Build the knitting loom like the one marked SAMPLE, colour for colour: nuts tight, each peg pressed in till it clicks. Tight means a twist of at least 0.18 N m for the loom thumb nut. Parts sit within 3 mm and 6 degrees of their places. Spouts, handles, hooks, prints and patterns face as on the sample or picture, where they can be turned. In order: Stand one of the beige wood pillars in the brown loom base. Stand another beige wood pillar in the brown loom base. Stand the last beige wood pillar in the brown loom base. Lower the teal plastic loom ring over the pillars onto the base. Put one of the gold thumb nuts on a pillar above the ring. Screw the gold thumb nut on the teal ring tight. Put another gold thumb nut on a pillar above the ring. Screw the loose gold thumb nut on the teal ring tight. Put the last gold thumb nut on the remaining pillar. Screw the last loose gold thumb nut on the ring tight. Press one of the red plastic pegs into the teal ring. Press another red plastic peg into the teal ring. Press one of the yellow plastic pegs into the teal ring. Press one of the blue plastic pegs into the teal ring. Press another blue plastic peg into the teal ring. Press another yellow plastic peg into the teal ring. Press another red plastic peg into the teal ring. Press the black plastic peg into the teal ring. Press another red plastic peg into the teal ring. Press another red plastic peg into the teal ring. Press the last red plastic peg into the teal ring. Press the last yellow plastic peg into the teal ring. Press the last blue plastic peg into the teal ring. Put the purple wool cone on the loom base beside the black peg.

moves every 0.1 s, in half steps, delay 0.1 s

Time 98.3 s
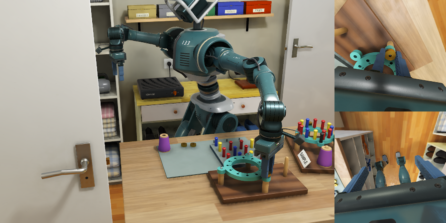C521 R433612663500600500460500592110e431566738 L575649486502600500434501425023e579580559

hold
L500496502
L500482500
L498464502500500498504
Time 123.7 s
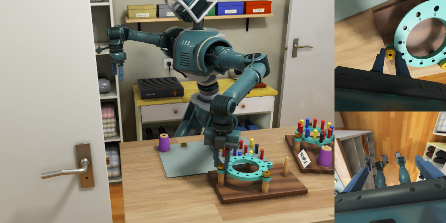C521 R433612663500600500460500592110e431566738 L540648499502600500592498461023e580576560

hold
L500504500500500500510
hold
L500502500
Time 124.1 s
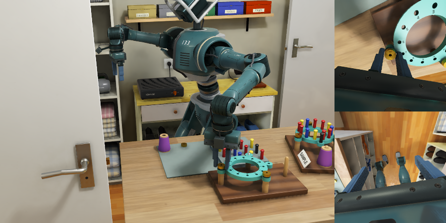C521 R433612663500600500460500592110e431566738 L540648499502600500591498459032e580576560

hold
hold
L500500500500470500500
L500500500500424500500
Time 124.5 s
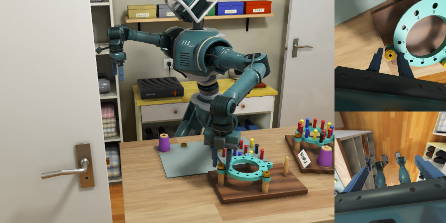C521 R433612663500600500460500592110e431566738 L540648499502600500592498461033e580576560

L500498500500392502500
L500498500500382502500
L500498500500382500500
L500500500500382500500
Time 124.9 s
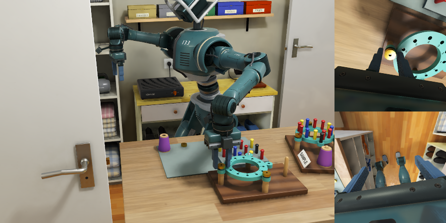C521 R433612663500600500460500592110e431566738 L540648499502600500594498534033e580575560

L500500500500382500500
L498498500500382500500
L498500500500382500500
L500500500500380500500
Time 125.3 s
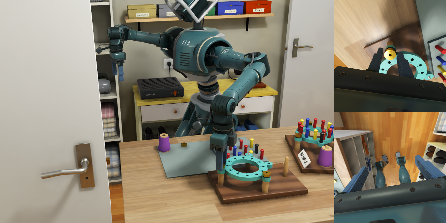C521 R433612663500600500460500592110e431566738 L540648499502600500547499588033e580575560

L500500500500382500500
L500500500500382500500
L500500500500380500500
L500500500500382500500
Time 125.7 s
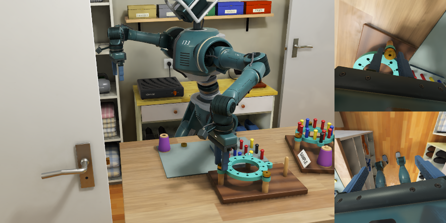C521 R433612663500600500460500592110e431566738 L540648499502600501455501589033e579575560

L500500500498384500500
L500500500498384500500
L500500500500382500500
L500500500500382500500
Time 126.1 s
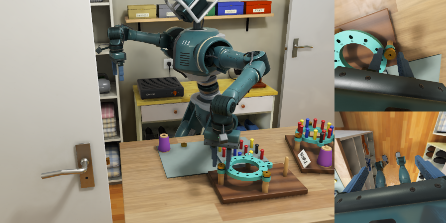C521 R433612663500600500460500592110e431566738 L540648499502600500404502526033e579574560

L500500500500382500500e502506500
L500498500500384500500
L500500500500382500500
L502502500500382500500
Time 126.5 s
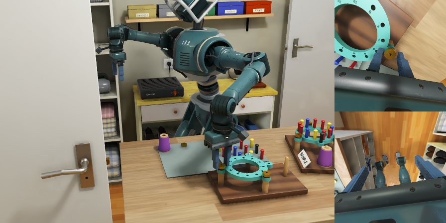C521 R433612663500600500460500592110e431566738 L540648499502600500417502445033e579575560

L500500500500382500500
L500500500500382500500
L500500500500382500500
L500500500500382500500
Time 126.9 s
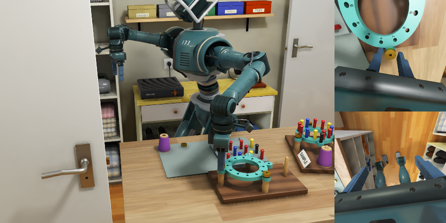C521 R433612663500600500460500592110e431566738 L540648499502600500486501401033e579574560

L500498500500412500500
L500500500500458500466
hold
hold
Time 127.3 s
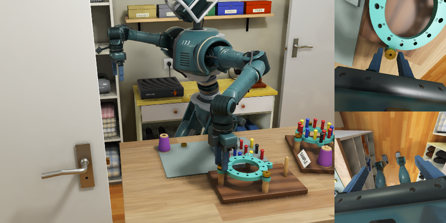C521 R433612663500600500460500592110e431566738 L540648499502600500536499407033e579574560

L500500500500500500500
hold
hold
hold
hold
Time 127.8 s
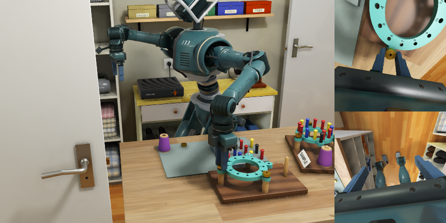C521 R433612663500600500460500592110e431566738 L540648499502600500536499407024e579574560

hold
L500500500500530500500
L500500500500576500500
L500502500500606500500
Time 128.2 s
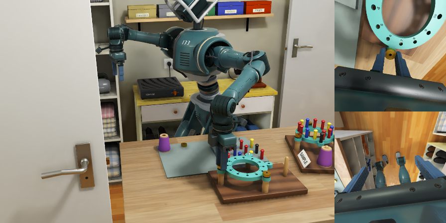C521 R433612663500600500460500592110e431566738 L540648499502600500522500402023e579574560

L500502500500616500500
L500502500500618500500
L500502500500620500500
L500502500500618500500
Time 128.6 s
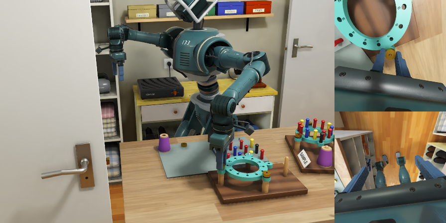C521 R433612663500600500460500592110e431566738 L540648499502600500443501418023e579574560

L500502500500618500500
L500502500500616500500
L500502500500618500500
L500502500500618500500
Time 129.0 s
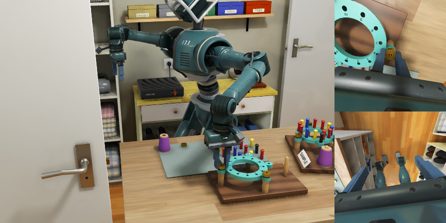C521 R433612663500600500460500592110e431566738 L540648499502600500401502488023e579574560

L500502500500618500500
L498502500500618500500
L498502500500618500500
L498502500500616500500
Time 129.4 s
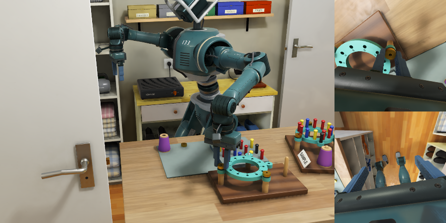C521 R433612663500600500460500592110e431566738 L540648499502600500425501567023e580575560

L498502500500618500500
L498502500500618500500
L498502500500618500500
L498502500500618500500
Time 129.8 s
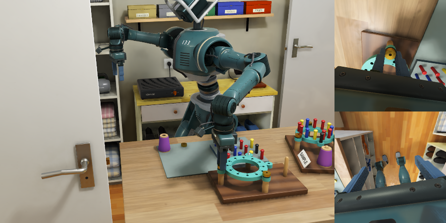C521 R433612663500600500460500592110e431566738 L540648499502600500500500600023e580575560

L498502500500620500500
L498502500500620500500
L498504500500618500500
L498504500500618500500
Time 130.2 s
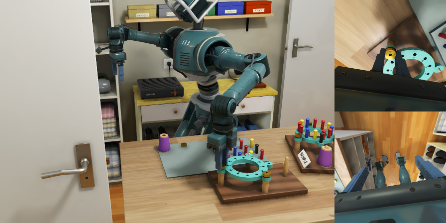C521 R433612663500600500460500592110e431566738 L540648499502600500575498566023e580576560

L498504500500618500500
L500504500500618500500
L500504500500618502500
L500504500500588502500
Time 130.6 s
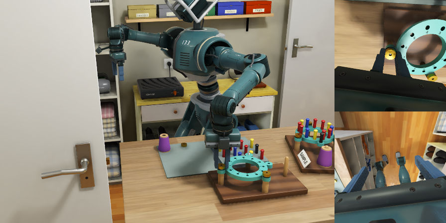C521 R433612663500600500460500592110e431566738 L540648499502600500599498488023e580576560

L500504500500544500500
hold
hold
L500502500500498500510
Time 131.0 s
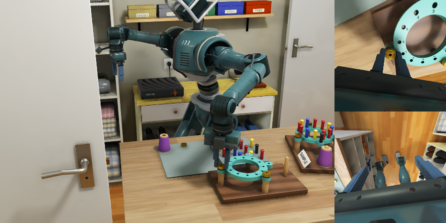C521 R433612663500600500460500592110e431566738 L540648499502600500591498459023e580576560

hold
hold
L500500500
hold
L500500500500470500500
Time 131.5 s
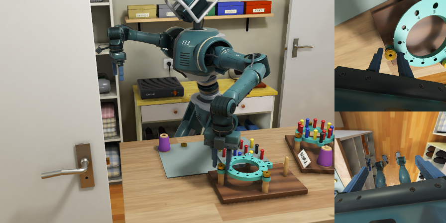C521 R433612663500600500460500592110e431566738 L540649499502600500591498459033e580576560

L500500500500426500500
L500500500500394500500
L500498500500382500500
L500498500500382500500
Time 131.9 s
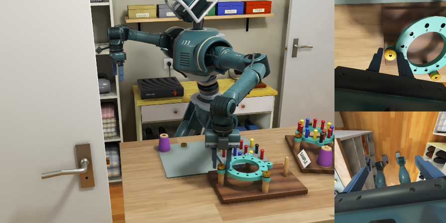C521 R433612663500600500460500592110e431566738 L540649499502600500600498502033e580576560

L500498500500382500500
L500500500500380500500
L500500500500382500500
L500500500500382500500
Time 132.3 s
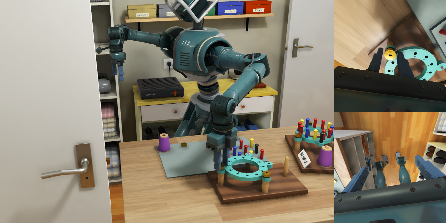C521 R433612663500600500460500592110e431566738 L540648499502600500564498577033e580576560

L500500500498382500500
L500500500498382500500
L500500500500382500500
L500500498500382500500
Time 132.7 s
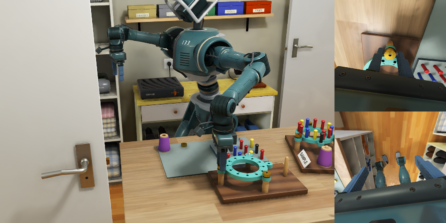C521 R433612663500600500460500592110e431566738 L540648499502600500485500599033e580575560

L500500500500382500500
L500500500500382500500
L500500500500384500500
L500500500500382500500
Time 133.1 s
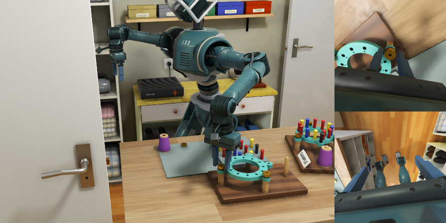C521 R433612663500600500460500592110e431566738 L540648499502600500416502554033e579575560

L500500500500382500500
L500500500500382500500
L500500500500382500500
L500498500500382500500
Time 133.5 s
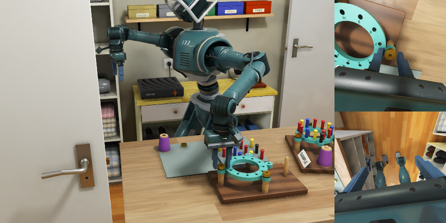C521 R433612663500600500460500592110e431566738 L540648499502600501404502474033e579574560

L500500500500382500500e502500502
L500500500500382500500
L500500500500382500500
L500498500500382500500
